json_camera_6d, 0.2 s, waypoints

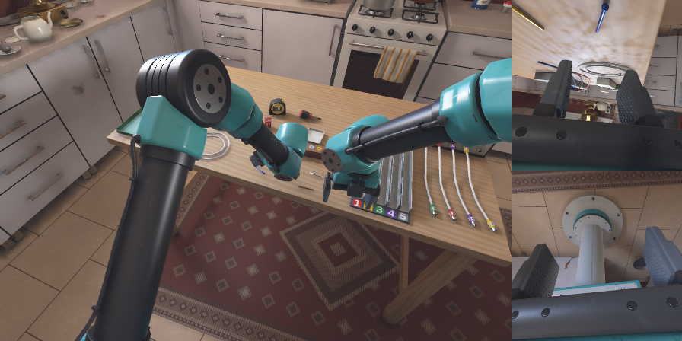R 230 67 690, 0 69 72, 98 13 -13, 94. L 17 -46 911, -42 19 89, -75 48 -46, 50. Camera 702, 0 -69 -72
{"right": {"position": [0.230, 0.067, 0.690], "rotation": [0.183, -0.710, 0.680, 0.983, 0.132, -0.126], "gripper": 0.094}, "left": {"position": [0.017, -0.046, 0.911], "rotation": [0.513, 0.856, 0.064, -0.746, 0.482, -0.460], "gripper": 0.050}}

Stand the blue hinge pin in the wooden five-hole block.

{"right": {"position": [0.230, 0.067, 0.690], "rotation": [0.183, -0.710, 0.680, 0.983, 0.132, -0.126], "gripper": 0.094}, "left": {"position": [0.021, -0.016, 0.944], "rotation": [0.515, 0.855, 0.064, -0.745, 0.484, -0.460], "gripper": 0.014}}
